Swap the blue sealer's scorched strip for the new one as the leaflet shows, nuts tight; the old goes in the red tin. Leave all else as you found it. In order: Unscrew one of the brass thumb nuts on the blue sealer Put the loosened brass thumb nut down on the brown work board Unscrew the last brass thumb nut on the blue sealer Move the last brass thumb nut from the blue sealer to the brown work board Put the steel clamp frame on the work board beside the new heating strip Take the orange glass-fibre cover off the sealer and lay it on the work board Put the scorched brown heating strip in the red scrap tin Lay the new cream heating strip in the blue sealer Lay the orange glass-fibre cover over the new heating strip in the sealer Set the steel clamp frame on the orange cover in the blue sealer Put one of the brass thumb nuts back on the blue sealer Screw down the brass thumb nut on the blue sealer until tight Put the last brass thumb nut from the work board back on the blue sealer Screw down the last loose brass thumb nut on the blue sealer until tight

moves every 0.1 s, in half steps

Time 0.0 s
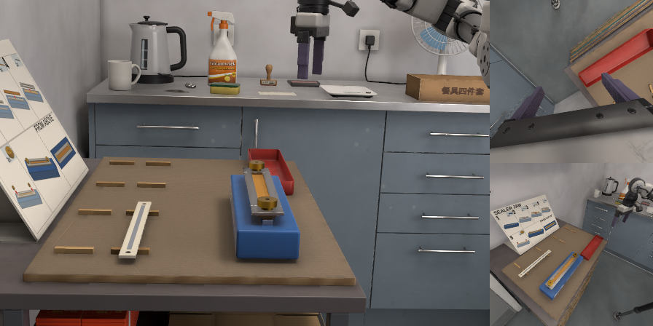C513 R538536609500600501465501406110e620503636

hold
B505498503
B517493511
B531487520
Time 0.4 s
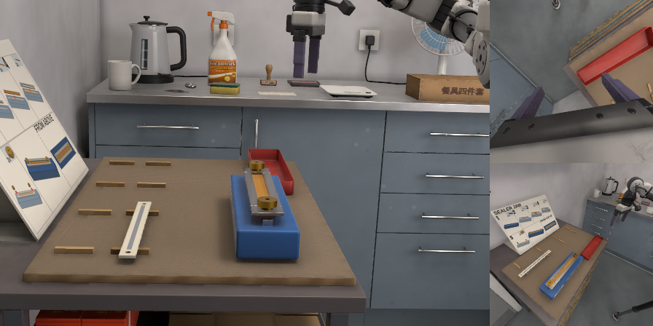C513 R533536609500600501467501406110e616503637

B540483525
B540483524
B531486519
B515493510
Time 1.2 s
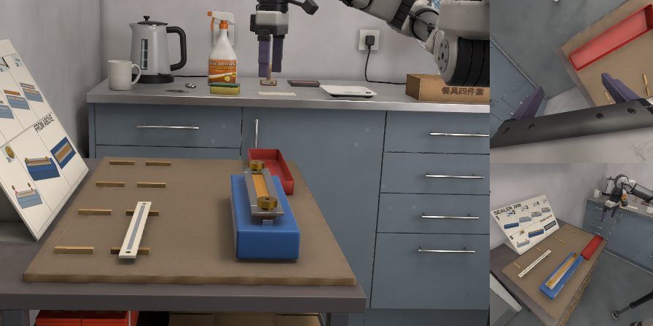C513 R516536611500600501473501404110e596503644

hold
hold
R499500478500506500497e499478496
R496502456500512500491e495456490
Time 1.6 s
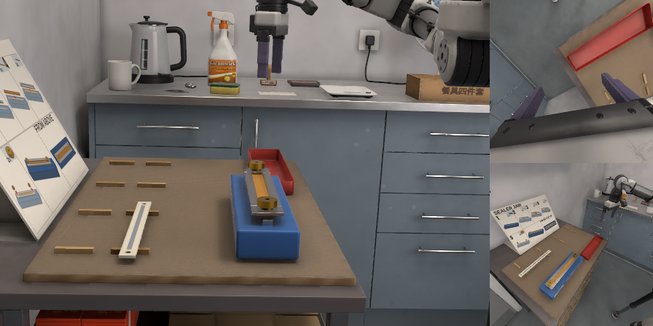C513 R516537608500600501470501405110e596501644

R493502428500520500500e479452487
R492502406500526500485e461462485
R492504394500530500500e447468482
R491506389500532500494e442464478
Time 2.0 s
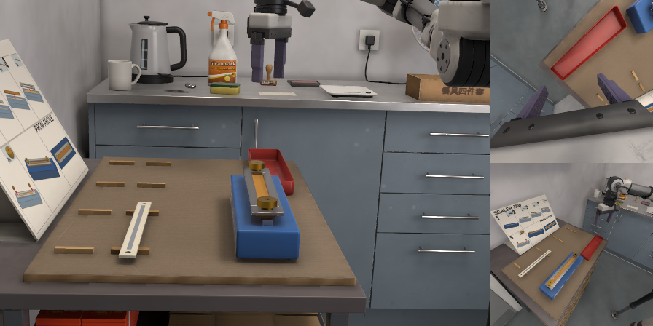C513 R515537589500600501453501412090e588493640

R491504389498532499500e438460472
R492504387498532499493e431468468
R490504387498532499500e417494470
R490506387500532500494e410502465
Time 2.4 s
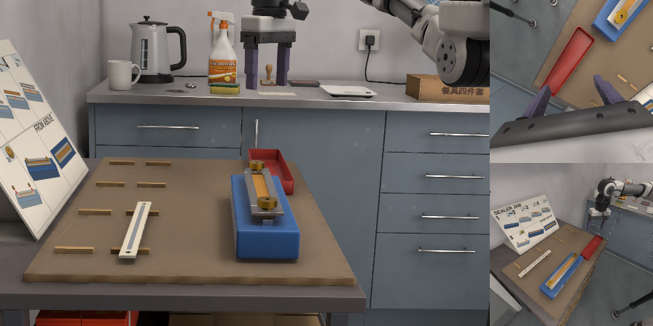C513 R513538565501600501434501425077e573487634

R491504389499532502500e406512460
R491504389499532502494e411500451
R491504389498532499500e409502444
R491506389498532499494e410506436
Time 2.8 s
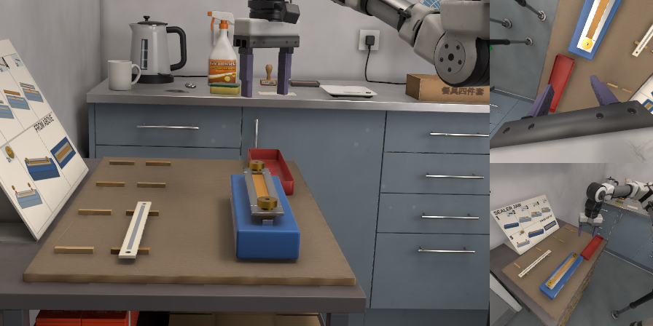C513 R511539542500600501418501443065e554487623

R491506389500532500500e416502429
R489504389500534500493e417510421
R492504387500532500500e423506415
R491506389499532502494e433500412
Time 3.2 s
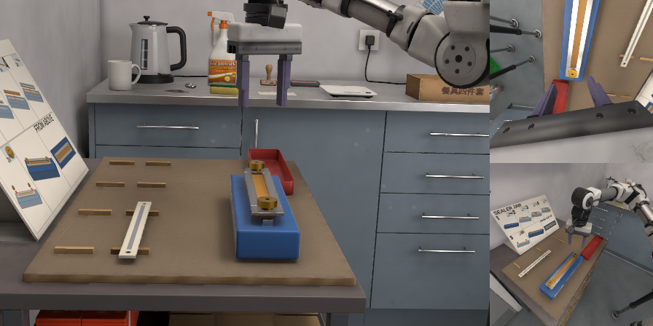C513 R509540522501600501408501461057e537488606

R491506389499532502500e436510409
R491506389498532499495e442514404
R491506396498530499500e456504407
R492504406499528502500
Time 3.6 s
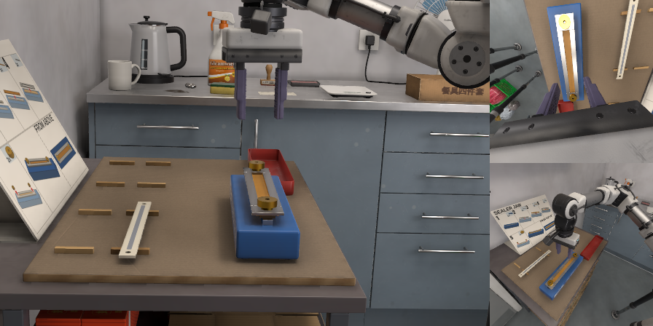C513 R507541496501600501401501485046e525489586

R495502429499520502500
R496502454499512502500
R496502480500506500500
R500500494500502500503
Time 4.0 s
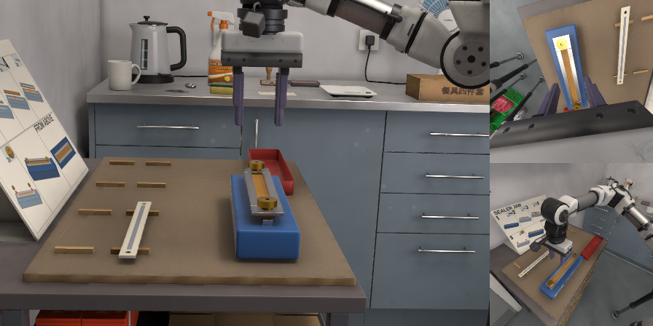C513 R507542488500600501400500494046e522488576

hold
hold
hold
R500500500500500500495
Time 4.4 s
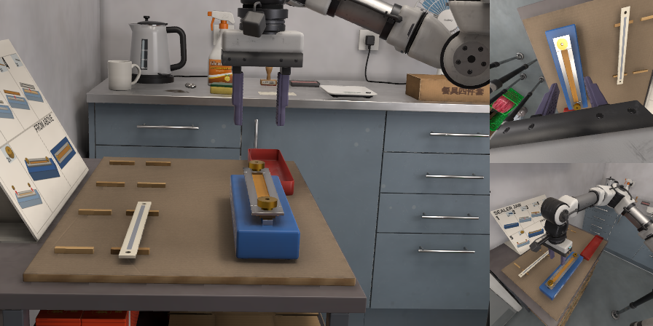C513 R507542488500600501400500493049e522488576

hold
hold
R499506496500506500500
R501512490500514500500
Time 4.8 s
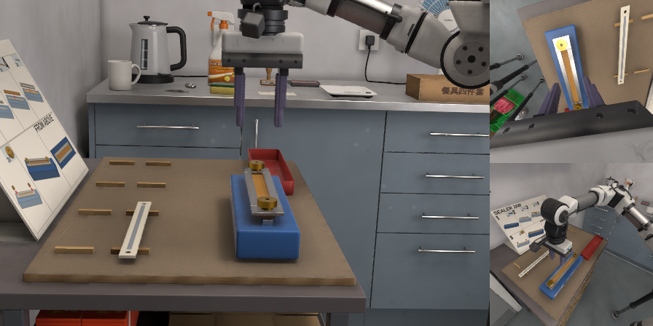C513 R507543487500600501400500496044e522488575

R505522480500524500500
R505528474500530500500
R505532472500534500503
R505534472499536502500
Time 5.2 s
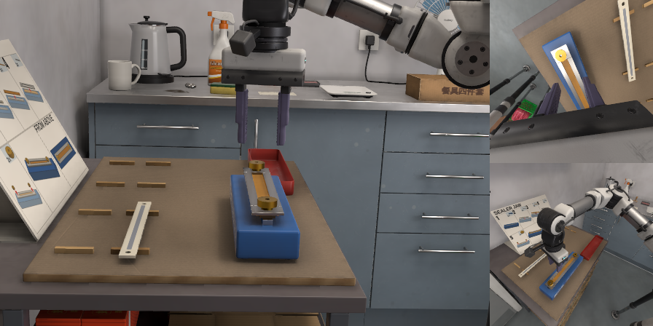C513 R508548482500600501402500518044e521489571

R505534472499536502500
R506534470500536500497
R506534470500536500500
R506534470500536500500
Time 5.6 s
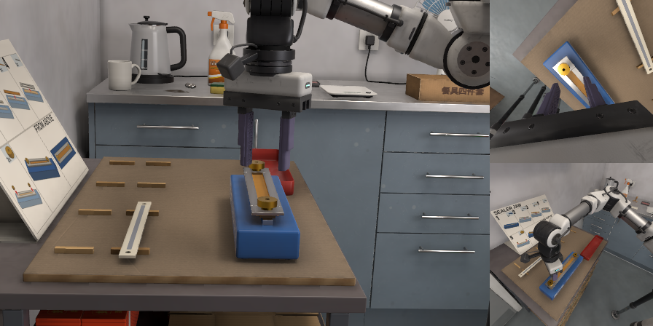C513 R509556476500600501410500543041e520490565

R505530474500534500500
R506526477498530499500
R504522482500522500500
R502514488499514502500
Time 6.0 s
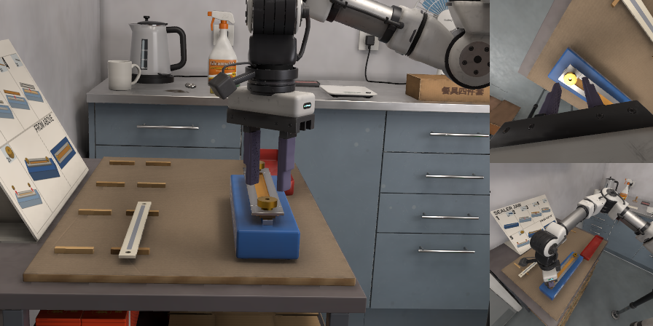C513 R510561472500600500420500560041e519491560

R502506494
hold
hold
hold
R500512500
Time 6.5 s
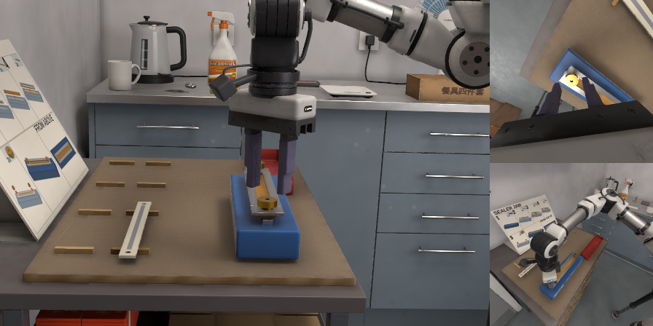C513 R510561471500600500421500561041e519491560

R500524500501500498496
R500530500
R500526500500506500500
R500516500500540500500
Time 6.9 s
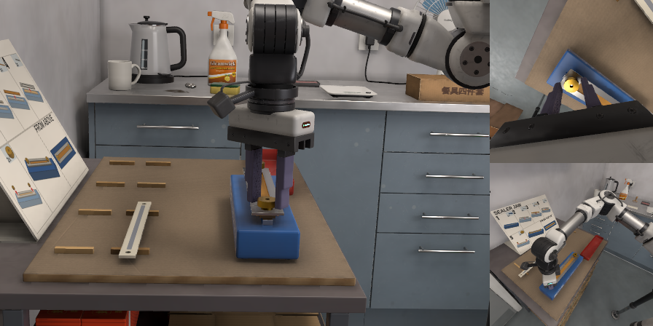C513 R510567471500600500424500565037e518493559

R500506500500578500500
R500500500500598500500e504484499
R500500500500600500500e499502502
R499500502502602501500
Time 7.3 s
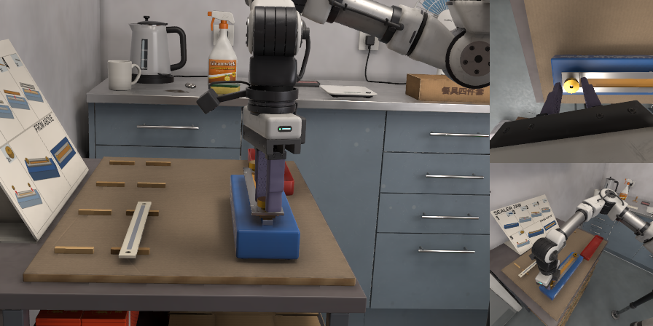C513 R510567471500600500482500598037e519492559

R499500502502602501500e503492499
R500498500500602500500e497506501
R500500500500600500500e497512503
R500502500500600500500
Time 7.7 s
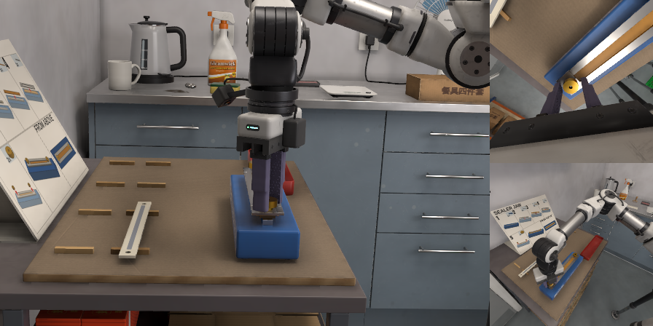C513 R510567472500600500552500585037e518492559

R500500500502602501500
R500498500500602500500
R500498500500594500500
R500500500501560498500
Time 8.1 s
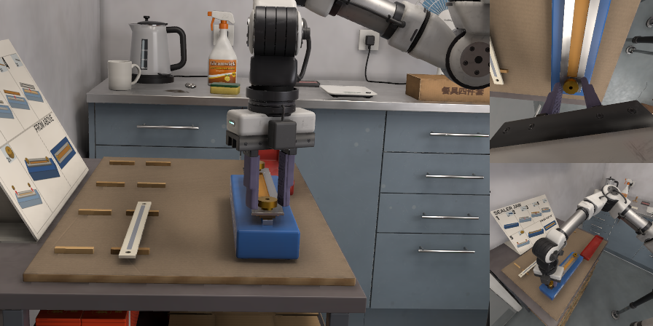C513 R510567472500600500594500533037e520488558

R501500498500524500500
R500500500500504500500
R499500502500500500481
hold
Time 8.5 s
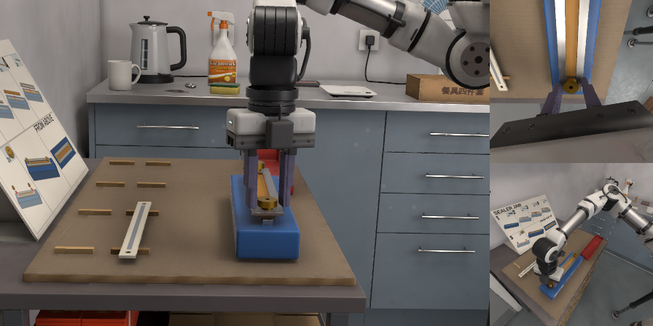C513 R510567471500600500596500528037e520487558

hold
hold
hold
hold
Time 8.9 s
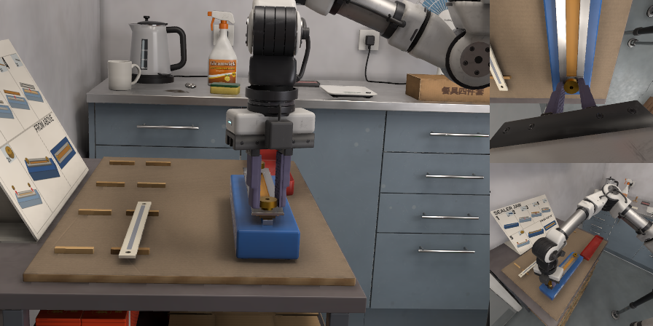C513 R510567471500600500596500528026e520487558

hold
hold
R502500501500452500500
R502500501500406500500
R503500499500386500500
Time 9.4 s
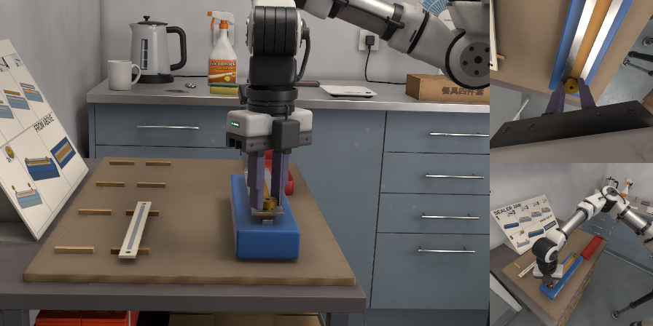C513 R510567471500600500576500565025e520489558

R503500499500384500490
R503500499500382500500
R503500499498382499500
R504500501499382497500
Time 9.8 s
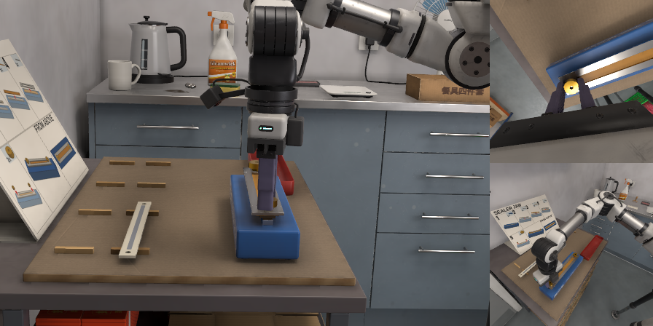C513 R510567471500600500503500600025e518494559

R504500501500382500500
R504500501500382500500
R504500501500382500500
R504502501501382498500
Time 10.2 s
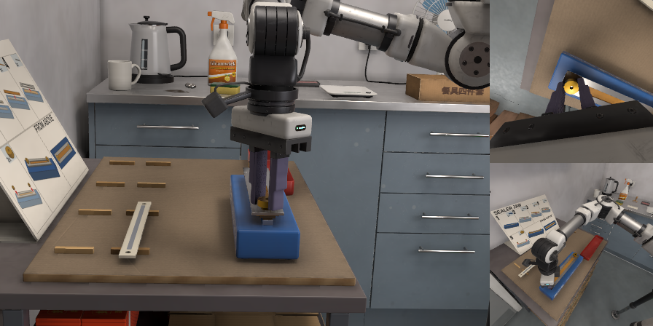C513 R510567471499600500427500569025e517499560

R504502501501382498500
R503502503501382498500
R503502503501382498500
R503502503501384498500
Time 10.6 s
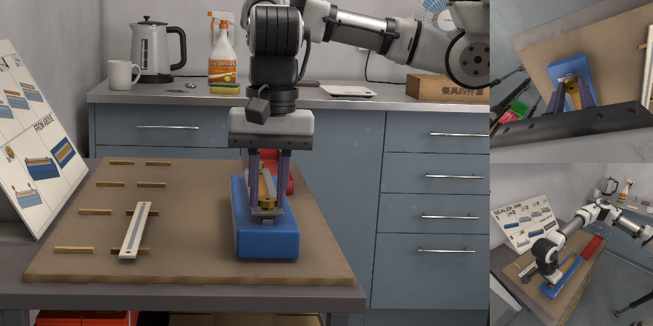C513 R510567471500600500400500492025e516503560

R501502503501384498500
R501502503501382498500
R501502503499382497500
R501502503499382497500
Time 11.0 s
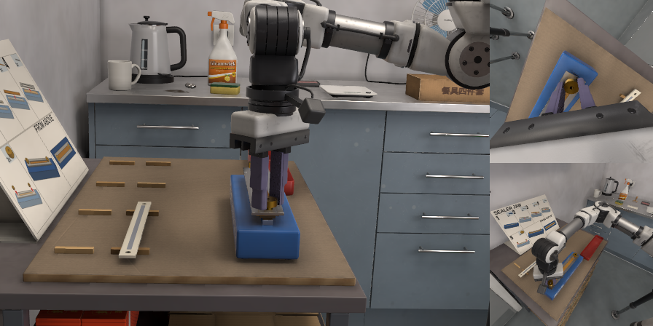C513 R510567471500600500431500427025e515507561

R501502503500382500500
R499502502500382500500
R499502502500384500500
R499502502500384500500
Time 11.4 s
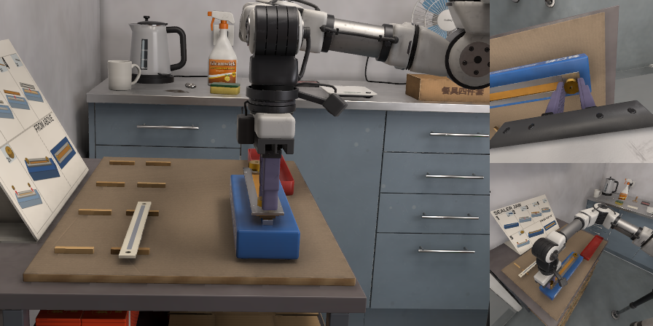C513 R510567471500600500508500400025e515509561

R499502502500384500500
R500502500498382499500
R500502500498390499514e498518499
R500502500498430499512
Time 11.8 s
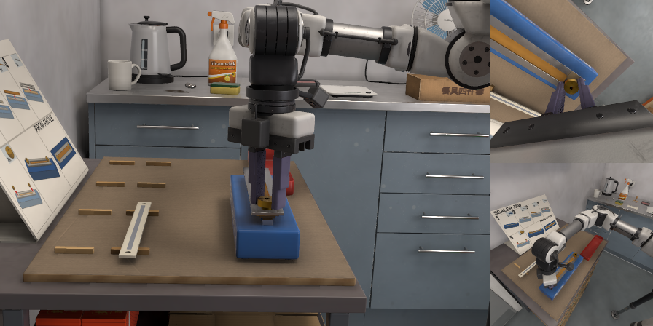C513 R510567471500600500582500443025e515512561

R500502500500472500500
hold
hold
hold
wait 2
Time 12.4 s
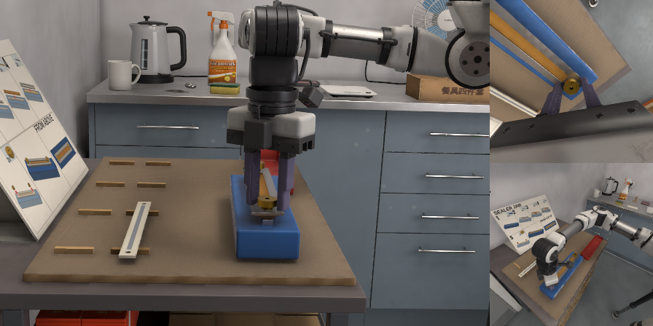C513 R510567471500600500585500448037e514512561

R500500500500546500500
R500500500500594500500
R500500500500614500500
R500500500500616500500
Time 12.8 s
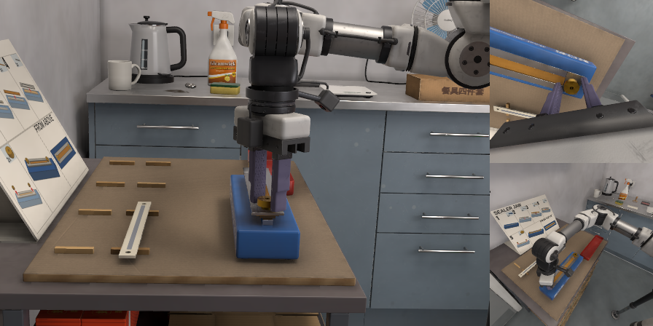C513 R510567471500600500548500412037e515511561

R500500500500616500500
R500500500500616500500
R500500500500616500500
R500500500500616500500
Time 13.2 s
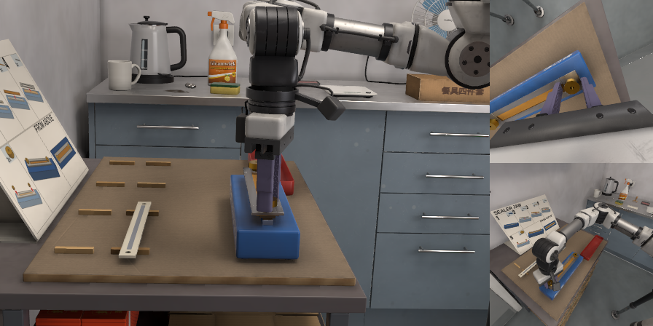C513 R510567471500600500467500406037e515508561

R500498500501616498500
R500498500501616498500
R500500500502616501500e501494498
R500502500502616501500
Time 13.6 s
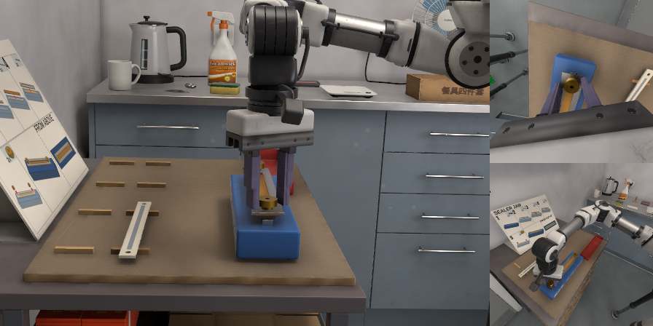C513 R510567472500600500408500462037e515506561

R501500498500616500500
R500500500500616500500
R500500500502616501500
R500500500502616501500
